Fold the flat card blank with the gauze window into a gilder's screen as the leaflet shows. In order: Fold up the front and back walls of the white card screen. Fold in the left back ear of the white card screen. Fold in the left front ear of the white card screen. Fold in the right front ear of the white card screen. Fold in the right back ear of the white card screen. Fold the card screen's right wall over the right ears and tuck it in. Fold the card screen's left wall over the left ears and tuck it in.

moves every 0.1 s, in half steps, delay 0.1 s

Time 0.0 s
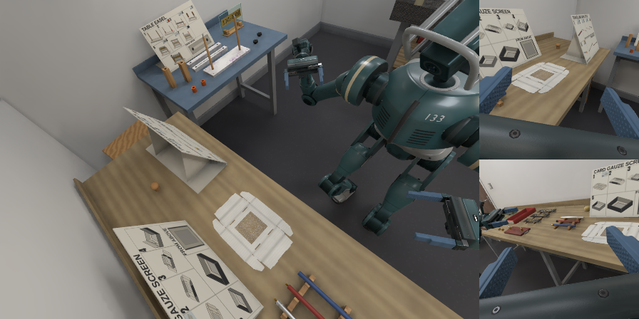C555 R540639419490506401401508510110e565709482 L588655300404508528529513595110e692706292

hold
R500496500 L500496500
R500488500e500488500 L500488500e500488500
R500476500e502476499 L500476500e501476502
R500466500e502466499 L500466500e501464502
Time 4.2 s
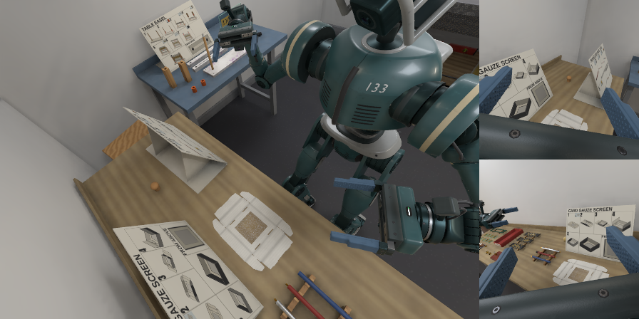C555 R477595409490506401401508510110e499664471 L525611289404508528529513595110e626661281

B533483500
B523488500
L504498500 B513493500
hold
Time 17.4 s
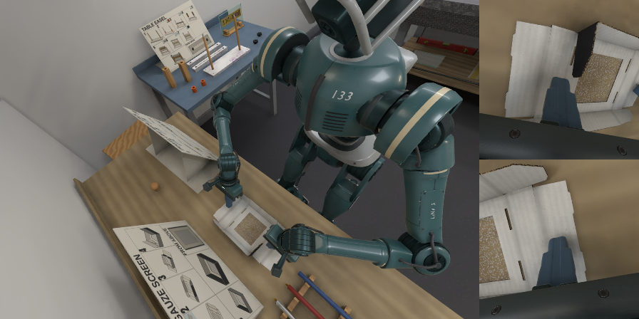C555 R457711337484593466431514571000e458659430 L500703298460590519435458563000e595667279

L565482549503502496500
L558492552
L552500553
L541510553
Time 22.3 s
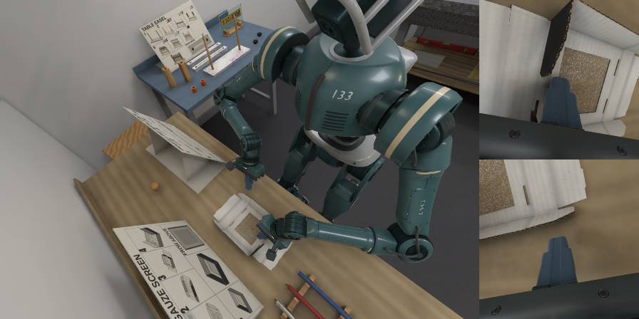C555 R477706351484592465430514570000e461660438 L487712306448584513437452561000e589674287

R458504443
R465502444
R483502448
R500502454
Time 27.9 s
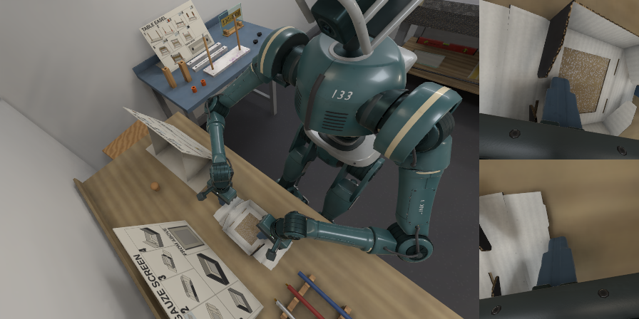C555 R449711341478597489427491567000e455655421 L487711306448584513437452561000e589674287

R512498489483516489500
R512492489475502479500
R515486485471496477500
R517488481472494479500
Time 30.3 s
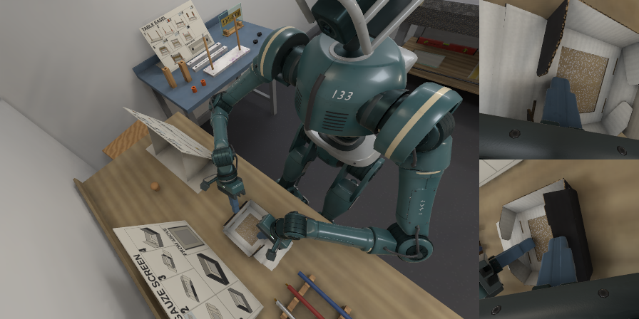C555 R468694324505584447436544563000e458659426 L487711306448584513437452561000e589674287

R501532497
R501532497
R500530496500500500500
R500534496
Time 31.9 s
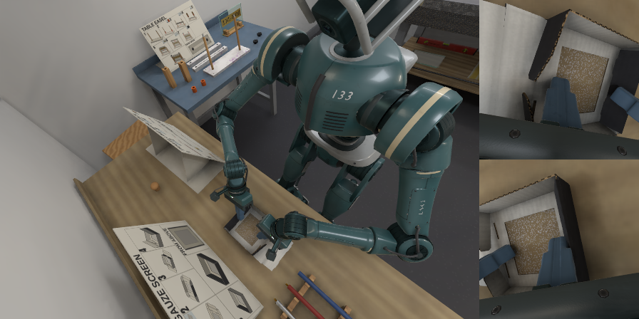C555 R469706322495590456432530567000e461662420 L487711306448584513437452561000e589674287

hold
R496508500512498509500 L501532497
R496508500520498519500 L501534497
R492504502516498516500 L501538497
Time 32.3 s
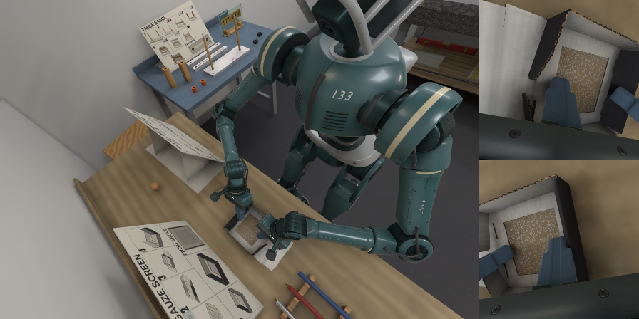C555 R469706322492591460430523568000e461662416 L487711306447584513438451561000e590674287

R489498506510500510500 L503540496
R488494507508500507500
R488492507508502507500
R487496505509502509500
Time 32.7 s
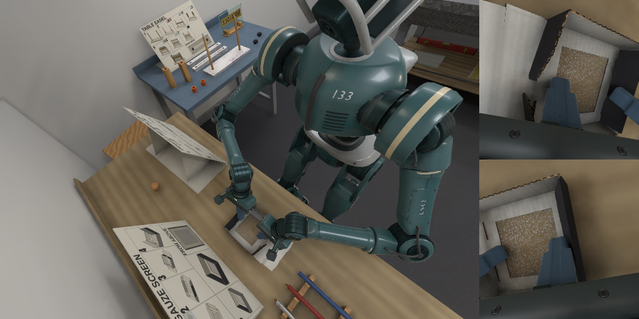C555 R469706322485593467428513569000e460661413 L487711306447584513438451561000e590674287

R485500506511502512500
R483502507511500512500
R482504510511500512500 L503540494
R481504511511502512500 L505540493
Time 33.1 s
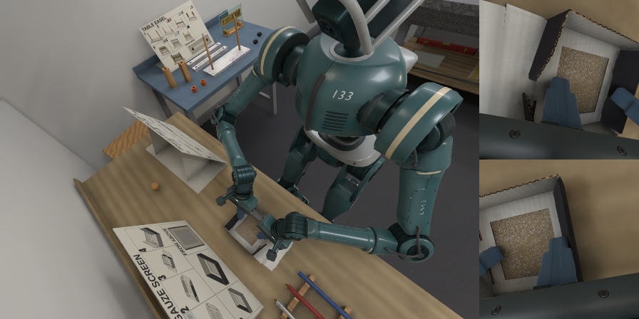C555 R469706323479594472428505569000e460660410 L487711306447583513438451561000e590674287

R479504512510502510500 L507540492
R479504512 L509540491
R479506512
R482512508
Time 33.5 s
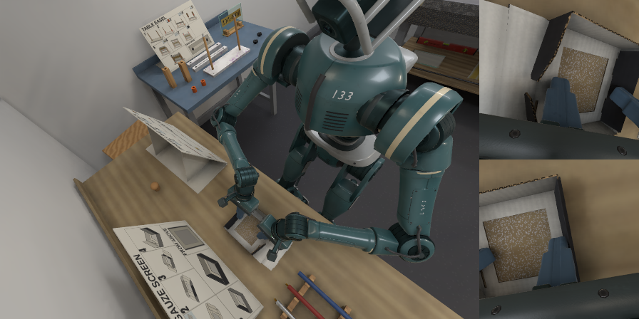C555 R468707324476594476427499569000e460660409 L487711306446583514439450561000e590674287

R485518506
R485524506
R485530506
R486534508
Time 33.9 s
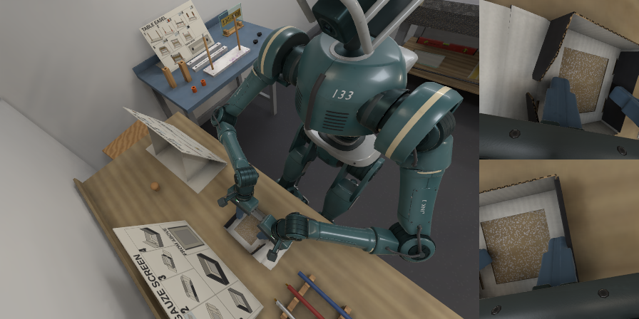C555 R468708324475594475428499569000e461660409 L487711306446583514439450561000e590674287

R486536508
R488534507
hold
R488532507504502500500
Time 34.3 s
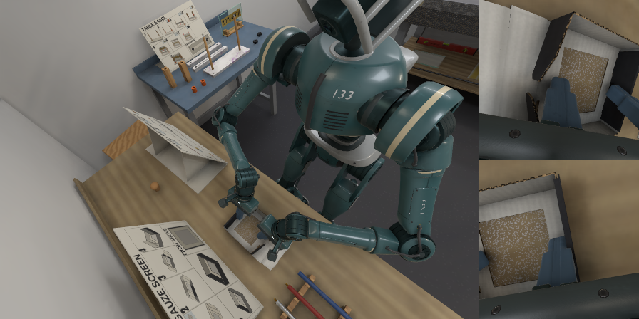C555 R468709324474593476428498569000e461661409 L487711306445583514439450561000e590674287

hold
R488528507 L507538492
R493514504 L504522495
R498500501 L501506497
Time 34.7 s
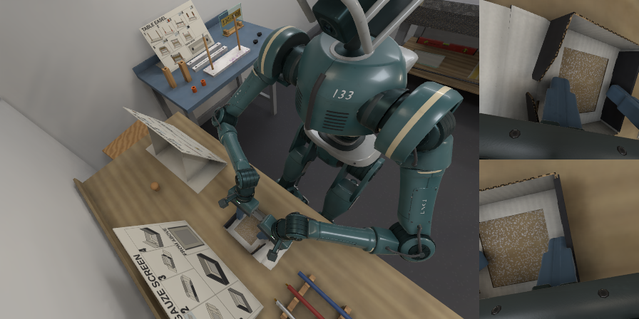C555 R467709324474594477428497569000e461661408 L487711306446583514439450561000e590674287

R503494496501502497500 L501494497
R504492491496502497500 L503480496497500495500
R508496489491500491500 L507456492494502489500
R509500491485500485500 L515438482491504480500
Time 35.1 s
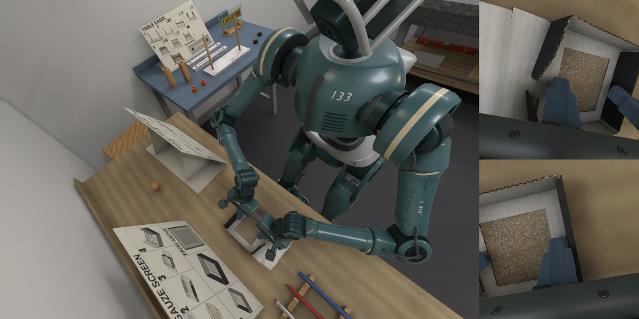C555 R468708323476594476428499570000e461661408 L488708305450586512436454562000e587673285

R506504494484500484500 L532446467489506472500
R504508495484500484500 L549468452488506466500
R504514498485500485500 L558488443487508464500
R500518500489500488500 L560506442487508464500
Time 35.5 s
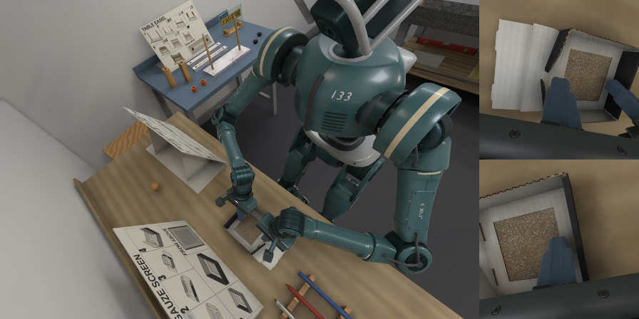C555 R470709322488593464430517569000e461662414 L497698296473596505431477568000e583666278

R498526501493500492500 L555526447488508466500
R500530500495500496500 L547542453488506466500
R501528502 L533556468489506467500
L516560480491506475500
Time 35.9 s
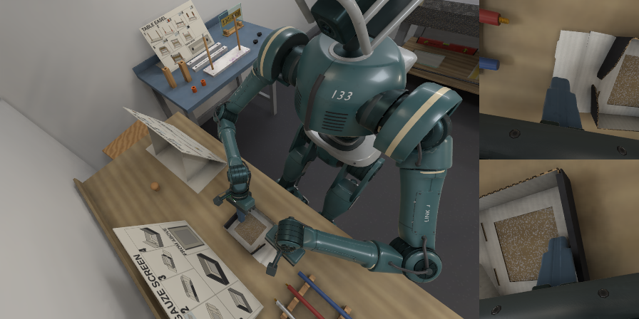C555 R469711322491591460430523568000e462663417 L507704287496600498431498572000e581662275

R501528502 L506546490494502485500
L501526497
L497516499500500500500
L497514499
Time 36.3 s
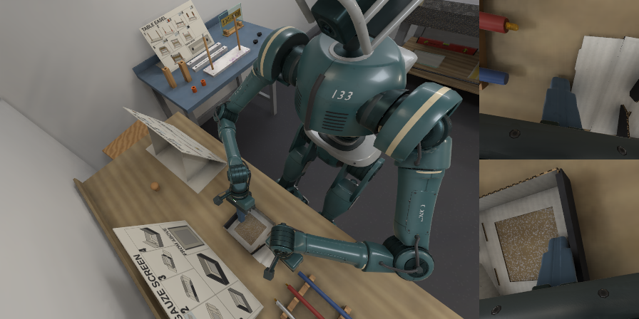C555 R469711322491591460430523568000e462663417 L509712285505600494433507573000e580663276

L497510499
hold
hold
L491506505
L483504511
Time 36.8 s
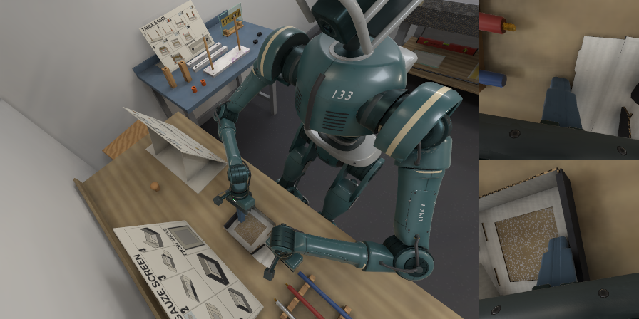C555 R469711322491591460430523568000e462663417 L508713285505600494433507574000e579663276

L479502516
L484502513
hold
L486502512499502507500
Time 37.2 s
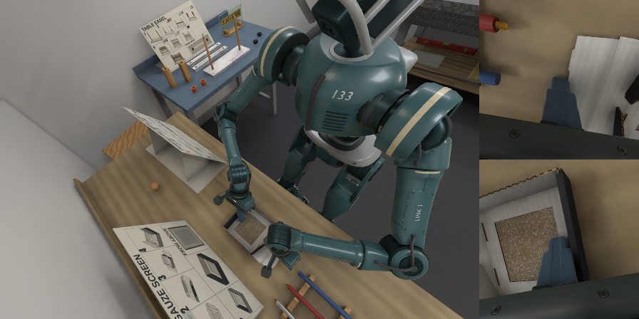C555 R469711322491591460430523568000e462663417 L507713286506600493432509573000e577664277

L486500512493502516500
L485500510486502521500
L487500509484504525500
L487498509485502527500
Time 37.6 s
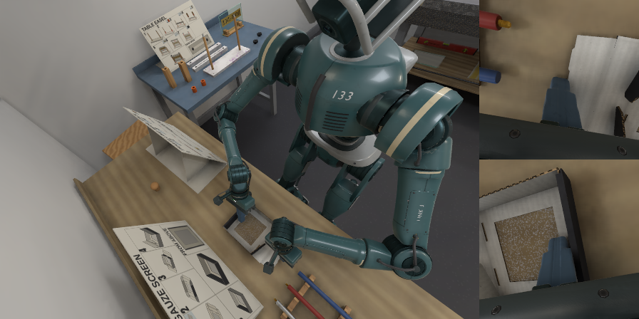C555 R469711322491591460430523568000e462663417 L507712286497599484432510573000e581664276

L488500511491488521500
L489500513500476516500e504502500
L489496513512484518500e518492490
L487490514520498523500
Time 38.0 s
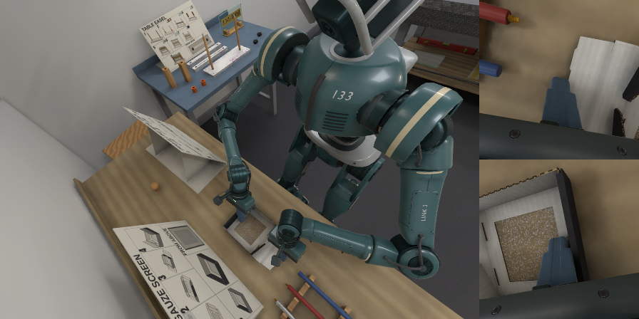C555 R469711322491591460430523568000e462663417 L507712286488596476423506564000e586664276

L484484516522506527500
L481486520522506527500
L478494521521506522500
L476502522520506519500
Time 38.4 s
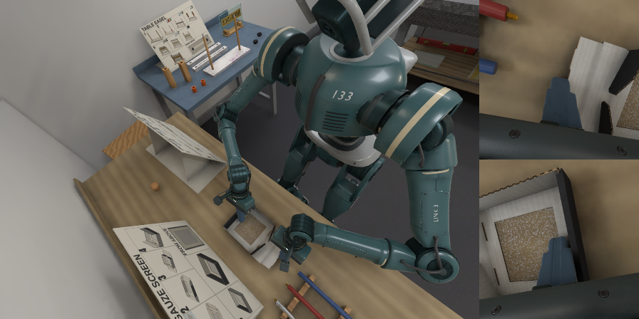C555 R469711322491591460430523568000e462663417 L505709288471595490426484565000e594662274

L475508525517506518500
L479514520512506514500
L487498509508504511500
L491484505507500508500
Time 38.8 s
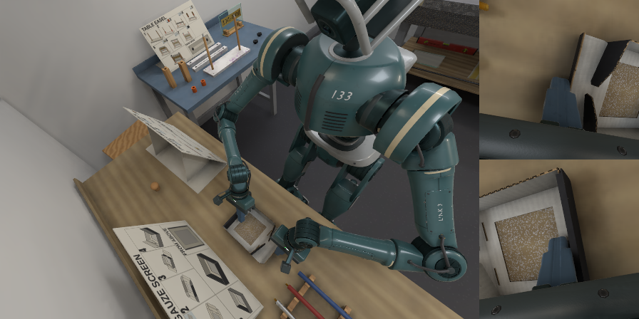C555 R469711322491591460430523568000e462663417 L502710292461592501431470566000e597663275

L487476509508500507500
L483474514508500507500
L477472517507500508500
L475472521507500508500
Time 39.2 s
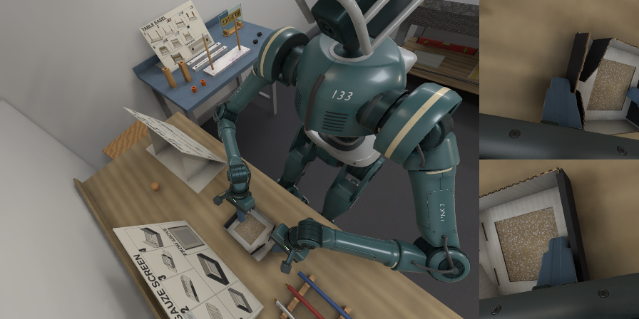C555 R469711322491591460430523568000e462663417 L500705294456590505432464564000e596663275

L475474521507500508500
L475476521506500506500
L477474520
L477472517503500501500
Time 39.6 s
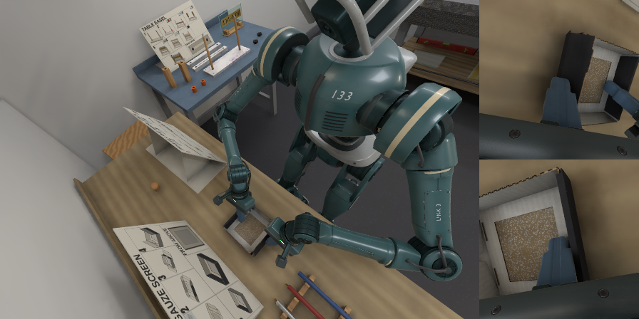C555 R469711322491591460430523568000e462663417 L494699298452587508434458563000e592664276

L477478517503500501500
L477486517
L481498515
L485506510501500502500
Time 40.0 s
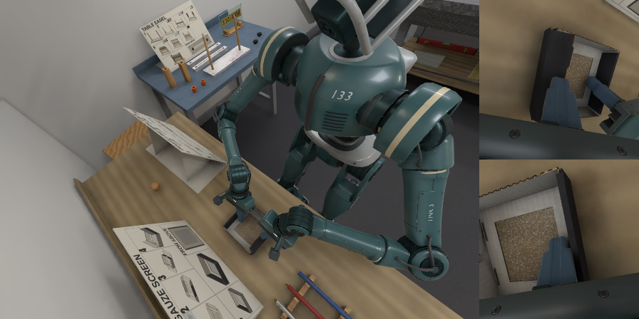C555 R469711322491591460430523568000e462663417 L490694303451587509435457562000e586665277

L490516508
L493526504504500503500
L496530502
L497530499
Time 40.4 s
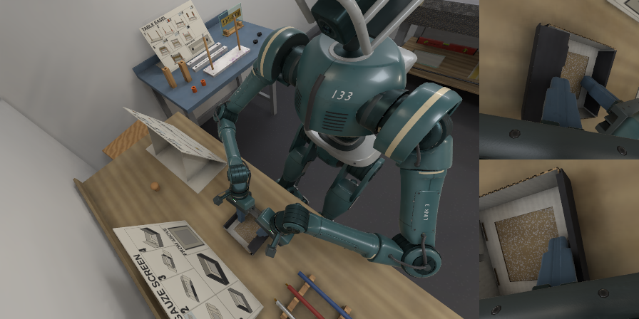C555 R469711322491591460430523568000e462663417 L488698304450586511435454561000e586667278

L496528502
L495526503
L493524504
L493522504499500498500
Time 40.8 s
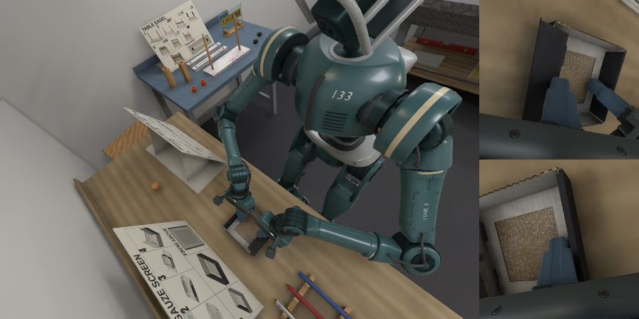C555 R469711322491591460430523568000e462663417 L488703305450586511436454561000e586668280

L496524502496500493500
L497524499491500487500
L500524496485500481500
L502518495483500482500
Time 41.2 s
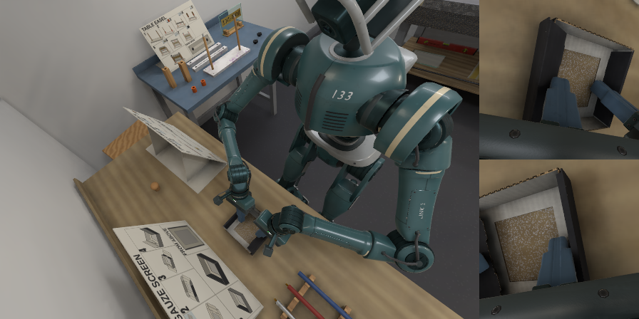C555 R469711322491591459430523568000e462663417 L487706306455589506433462564000e582669281

L502508495489500488500
hold
hold
L500504496490500490500
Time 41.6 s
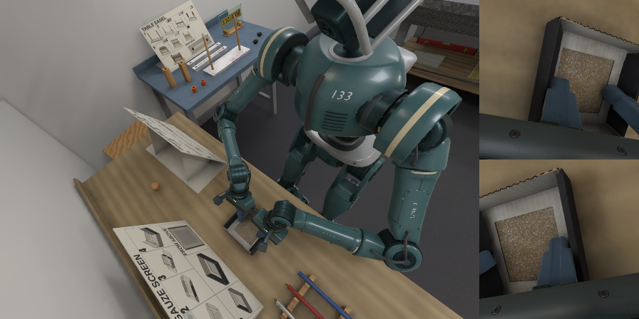C555 R469711322491591459430523568000e462663417 L487708305461592500431471566000e579669281

L501504493482500480500
L501500493486500483500
L502494492490500490500
L504490491492500493500
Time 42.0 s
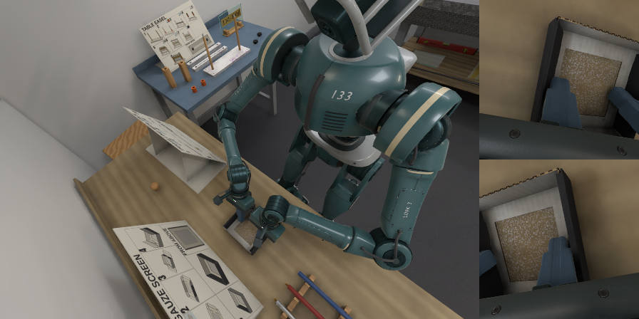C555 R469711322491591459430523568000e462663417 L487708305471595491429484568000e572668282

R501524502503500496500 L504490491493500492500
R501510502494500489500 L504496491492498490500e482488492
R500494500486500483500 L504502491490498490500e481484490
R500488500481500478500 L504506491490500490500e481484490
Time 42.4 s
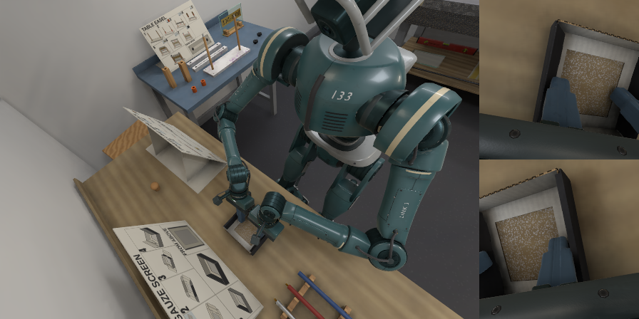C555 R469710321495590456432529567000e462664420 L488706304476596486428492569000e568666281

R497490504480500477500 L509506491490500490500e484484491
R492494507482500480500 L511506487490500490500e487484489
R487496509485500485500 L513508486491500491500e492484489
R486500512493502492500 L513510486493498492500e498486488
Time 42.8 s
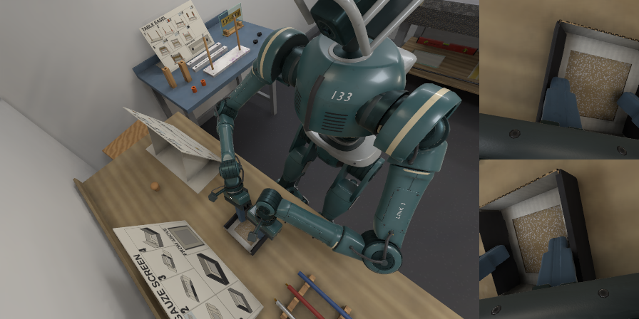C555 R470708320509582443438549561000e462664427 L489707304481596481428500570000e565663279

R484502513499502498500 L512512484e500488488
L510516485
L510520485
L508528486
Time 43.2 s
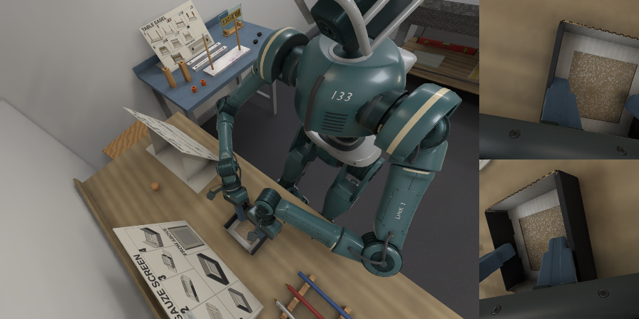C555 R470707321511580441439553560000e462664428 L489707303482596480428501569000e564661278

L508534486
L511538487
L511536487
L511534487
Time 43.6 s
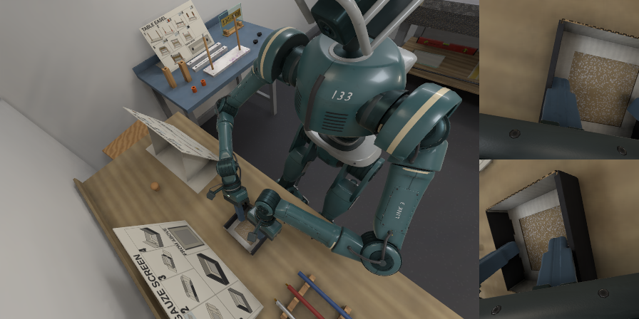C555 R470707321511580441439553560000e462664428 L489710303482596479428502569000e564662279

hold
hold
R496496502 L503510496
R504484495 L495488503501500497500
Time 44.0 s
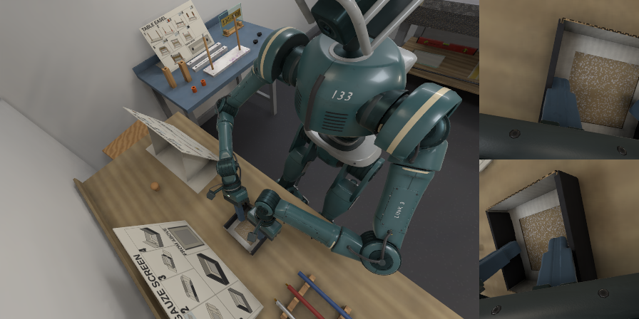C555 R470707321511580441439552560000e462664428 L489710303483596478428503569000e563662279

R504462495505500504500e486484487 L493464504505500504500
R504442500506498506500 L496442502508500511500
R494426510507500508500 L507426496512500514500
R484418525509500509540 L518418492515500515540
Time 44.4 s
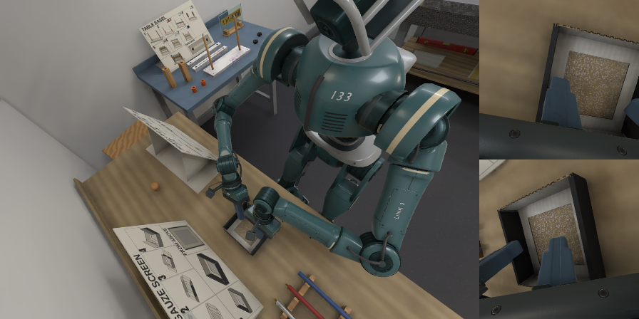C555 R471698321508582444437548561000e458660425 L488701303480596482428497569000e565659276

R470424546510500510540 L537420484515500515540
R461438562510500510540 L555430476513500516540
R456452574510500510540 L568442470513500516540
R455460575509500509540 L570450469515500515540
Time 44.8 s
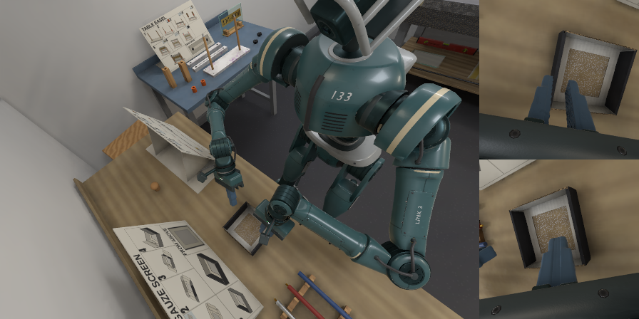C555 R464682332502586450434539565000e453651433 L498684299468595493429481568026e581654268

R461468562508500507540 L559462474513500511540
R472478545508500507540 L542474481510500510540
R484490525505500504540 L521488488
R495498507503500501540
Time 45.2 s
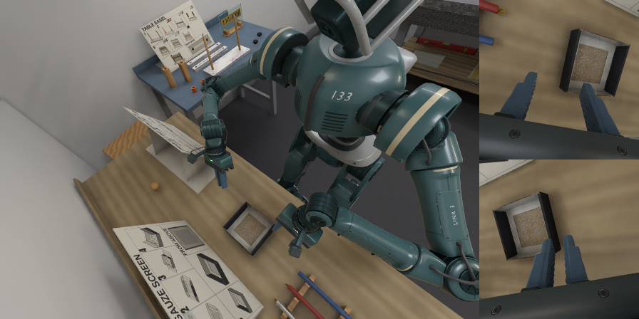C555 R457676344497589455432531567022e451645441 L509677294460592500431469565062e597649265

R500502500502500499540
R499502498500500500540
R500500500500500500536 L500500500
hold
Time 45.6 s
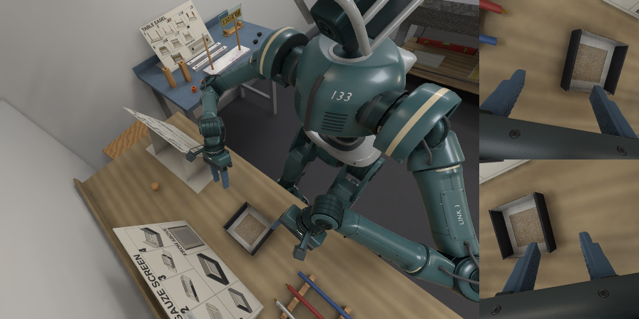C555 R457676344497589455433531567058e451645441 L509677294460592501431469565080e597649265

hold
hold
hold
hold
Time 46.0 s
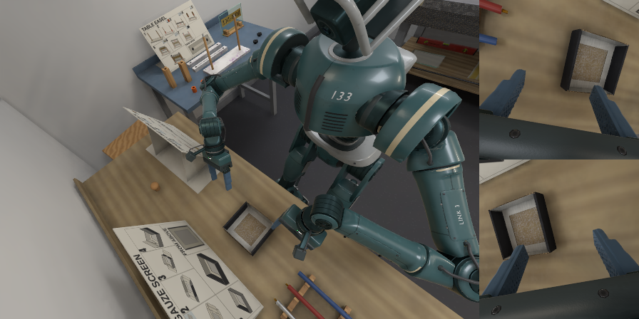C555 R457676344497589455433531567080e451645441 L509677294460592501431469565080e597649265

hold
L501500502
L503500501
L503500501
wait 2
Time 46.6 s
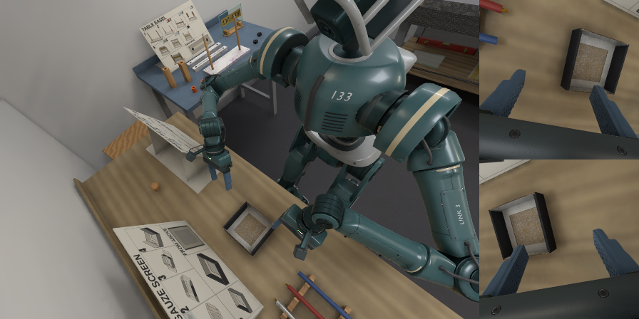C555 R457676344497589455433531567080e451645441 L509677294460592501431469565080e597649265

hold
hold
hold
hold
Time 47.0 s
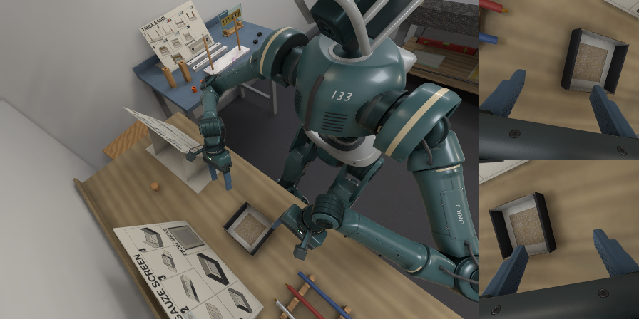C555 R457676344497589455433531567080e451645441 L509677294460592501431469565080e597649265

hold
hold
hold
hold
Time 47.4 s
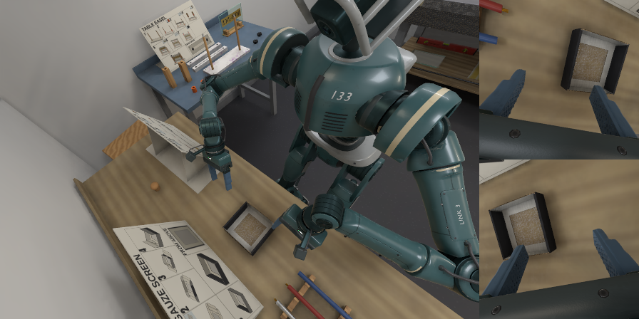C555 R457676344497589455433531567080e451645441 L509677294460592501431469565080e597649265

done
